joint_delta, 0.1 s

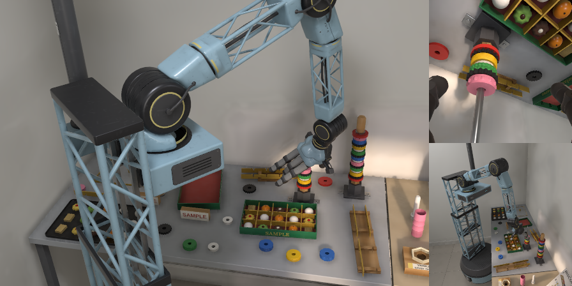R joints 3 64 1 107 -101 -28 -69, 662 116 945, 7 48 -88, -99 17 2, 132, tips 0 -79 177, 30 125 157, 0 76 178, -30 120 161. Torso joints 818. Base. Camera -409 -1048 2009, 44 74 -51, 84 -54 -6

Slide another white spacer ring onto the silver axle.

R534481535573627561391485t500506500i500500500m500489500r500505496 B500500500
